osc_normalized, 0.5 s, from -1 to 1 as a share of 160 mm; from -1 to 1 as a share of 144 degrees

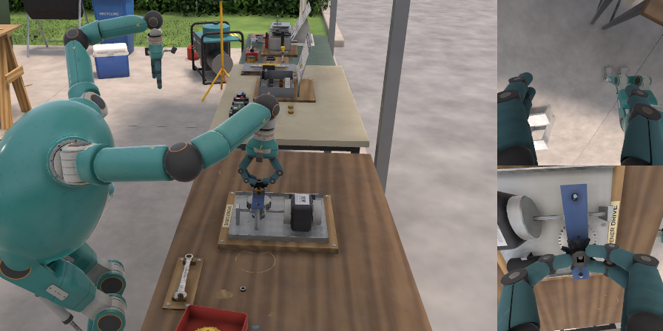R 573 -264 131, -7 2 -100, -95 31 7, 17, tips 0 -19 129, 12 15 131, -12 15 131. L 349 498 237, 0 0 -100, 0 -100 0, 126, tips 0 75 145, 12 -74 147, -12 -74 147. Base. Camera 241 -1543 829, 21 88 -44, 97 -23 0

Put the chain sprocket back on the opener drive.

[-0.004, -0.005, -0.029, 0.000, 0.000, 0.000, 0.97, 0.000, 0.000, 0.000, 0.000, 0.000, 0.000, 0.000, 0.000, 0.000, 0.000, 0.000, 0.000, 0.000, 0.000, 0.000, -1.00, 0.000, 0.000, 0.000, 0.000, 0.000, 0.000, 0.000, 0.000, 0.000, 0.000, 0.000, 0.000]
